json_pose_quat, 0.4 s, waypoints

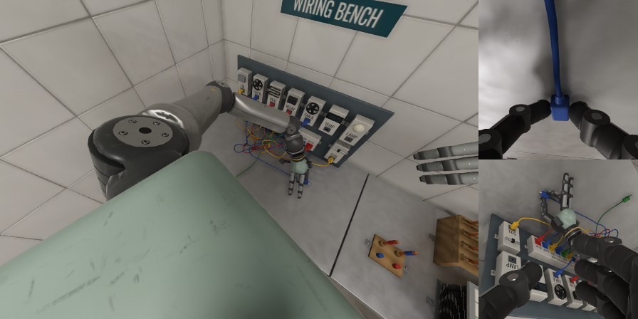R 503 -74 1298, 5 44 -89, -87 46 18, 27, tips 0 -23 145, 23 21 146, 0 21 146, -23 21 146. L 554 109 869, 10 -50 -86, 97 24 -2, 13, tips 0 18 146, 23 -100 131, 0 -13 148, -23 -103 129. Base. Camera 100 54 1574, 35 42 -84, 77 -64 0
{"right": {"position": [0.503, -0.074, 1.298], "rotation": [0.135, -0.484, 0.844, 0.186], "gripper": 0.027, "thumb": [0.000, -0.023, 0.145], "index": [0.023, 0.021, 0.146], "middle": [0.000, 0.021, 0.146], "ring": [-0.023, 0.021, 0.146]}, "left": {"position": [0.554, 0.109, 0.869], "rotation": [0.202, 0.593, 0.760, -0.173], "gripper": 0.013, "thumb": [0.000, 0.018, 0.146], "index": [0.023, -0.100, 0.131], "middle": [0.000, -0.013, 0.148], "ring": [-0.023, -0.103, 0.129]}, "base": [0.000, 0.000, 0.000]}

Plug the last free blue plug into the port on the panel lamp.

{"right": {"thumb": [0.000, -0.023, 0.144], "index": [0.023, 0.022, 0.146], "middle": [0.000, 0.022, 0.146], "ring": [-0.023, 0.022, 0.146]}, "left": {"position": [0.541, 0.106, 0.875], "rotation": [0.198, 0.592, 0.762, -0.175], "gripper": 0.000, "thumb": [0.000, -0.015, 0.126], "index": [0.023, -0.092, 0.137], "middle": [0.000, 0.033, 0.113], "ring": [-0.023, -0.094, 0.137]}}
